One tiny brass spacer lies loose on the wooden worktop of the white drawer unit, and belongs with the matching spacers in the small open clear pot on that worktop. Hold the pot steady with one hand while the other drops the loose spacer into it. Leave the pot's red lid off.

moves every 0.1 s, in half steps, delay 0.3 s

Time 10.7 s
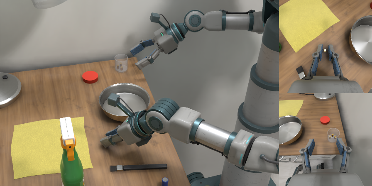C540 R501707542417551478475500597068e625667547 L484717459438571533546500589018e587670405

L500496500
L502484500
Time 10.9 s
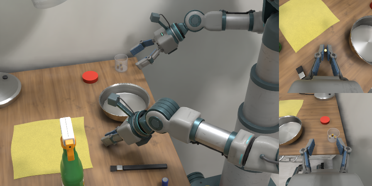C540 R501707542417551478475500597068e625667547 L484717459438571533546500589008e587670405

L502468500
L502450500
L502440500
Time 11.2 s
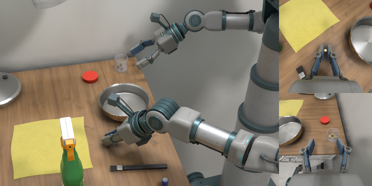C540 R501707542417551478475500597068e625666547 L484717459438571533546500589008e587670405

L502456500
hold
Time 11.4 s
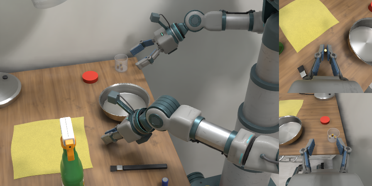C540 R501707542417551478475500597068e625666547 L484714459438571533546500589008e587670404

L500496502
hold
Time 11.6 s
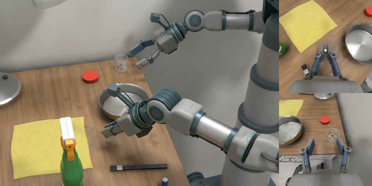C540 R501707542417551478475500597068e625666547 L484708459438571533546500589008e586669402

R500498502 L502496502
R487512513500502504500 L502488522500506502500
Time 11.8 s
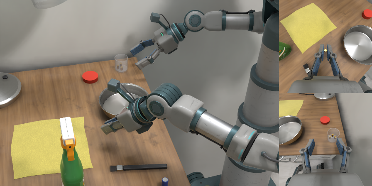C540 R501707542417551478475500597068e625666547 L484706459438571533546500589008e586669402

R470530526499504508500 L504480550500514502500
R456532525497506508500 L506474579500522502500
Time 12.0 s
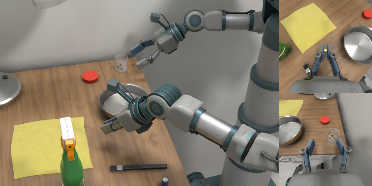C540 R501707542417551478475500597068e625667547 L484706459438571533546500589008e586669402

R453526516497506508500 L508474599502528500500
R461520507500506506500 L509478607502530500500
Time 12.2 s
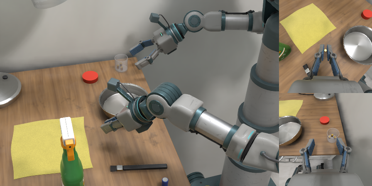C540 R501707542417551478475500597068e624667548 L484706459438571533547500588008e585669402

R474514502500504504486 L513482607502530502500
R488508499 L516486606502530502500
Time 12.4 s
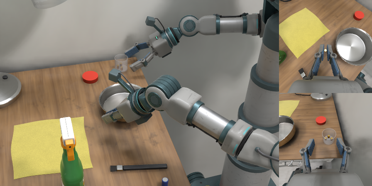C540 R495712546414548480477500597068e620670551 L484703469441570539555500584008e582669405

R500502500500500502473 L518488606502530502500
L518492604502530502500
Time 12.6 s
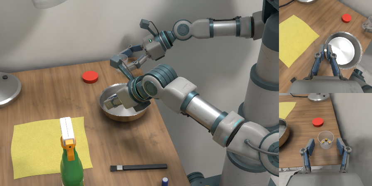C540 R490715546413545481479500598068e616673551 L485701480445570546564500577008e577669409

R502496500 L518496606502530502500
L518500604502530502500
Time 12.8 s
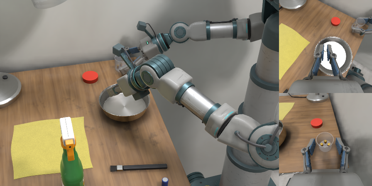C540 R488716546412545482480500598056e614673551 L486700492450570552572500569008e573669413

L518502602502530502500
L516504598502528502500
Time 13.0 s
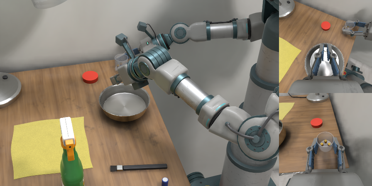C540 R488716546412544482480500598043e614673552 L488699504456569558579500561008e569668419

L515506587502524500500
L514506569502520500500
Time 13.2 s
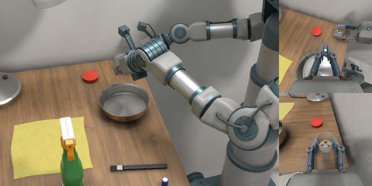C540 R488716546412544482480500598043e614673552 L489700515462568562586500552008e564667425

L512506551502516502500
L506502529
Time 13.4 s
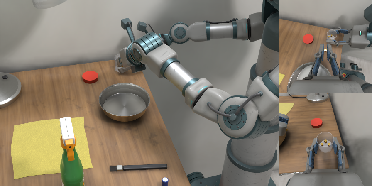C540 R488716546412544482480500598043e614673552 L491701527469568567591501542008e560666431

L503498508500502500500
hold
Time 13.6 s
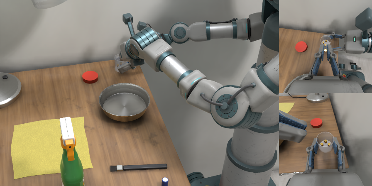C540 R488716547412544482480500598043e614673552 L492702535474567569594500535008e557665437

hold
hold
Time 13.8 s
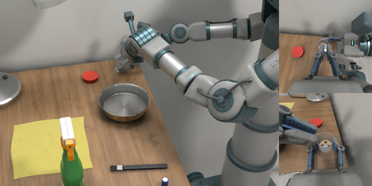C540 R488716547412544482480500598043e614673551 L492702539476567570595501531008e556664440

hold
hold
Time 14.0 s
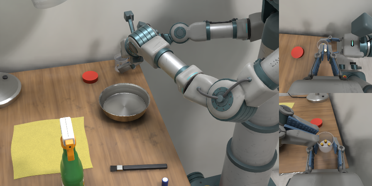C540 R488716547412544482480500598043e614673551 L492702539477567570595501531008e556664440

R504496498 L502496496
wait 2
R502496498
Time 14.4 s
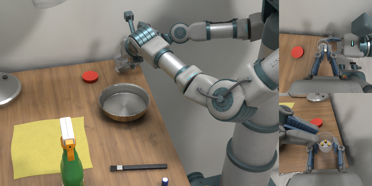C540 R488716547412544482480500598043e614673551 L492702539477567570595500531008e556664440

hold
L502500504
L497502516
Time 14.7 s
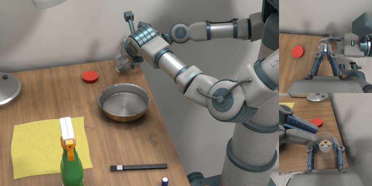C540 R488716546412544482480500598043e614673551 L492702538477567570595500531008e556664440

L494504524
L494504524
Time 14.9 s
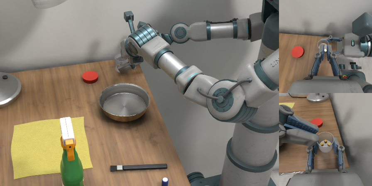C540 R488716546412544482480500598043e614673551 L492702539477567570595500531008e556664440

L495504518
L497500510
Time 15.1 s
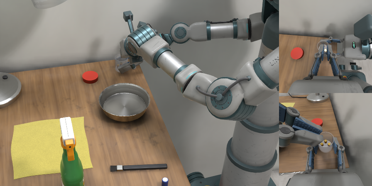C540 R489716546412544482480500598043e614673551 L492703541477567570595500531008e556663442

L500498502
L502496500
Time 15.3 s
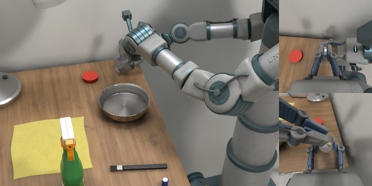C540 R488716546412544482480500598043e614673551 L491704544477567570595500531008e555663445

L502496498500500500514
hold
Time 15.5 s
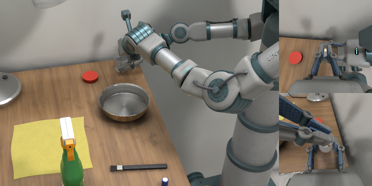C540 R488716546412544482480500598043e614673551 L490705544477567570595500531008e555662446

hold
hold
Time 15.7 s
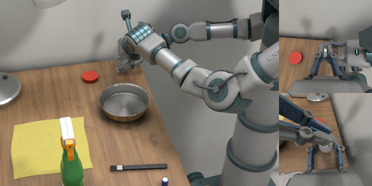C540 R488716546412544482480500598043e614673551 L490705544477567570595500531008e554662446

hold
hold
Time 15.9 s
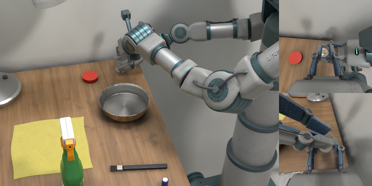C540 R488716546412544482480500598043e614673551 L490705544477567570595500531022e554662446

L505478490
R502496498500500500525 L506458480500500500517
R502496498 L503442466
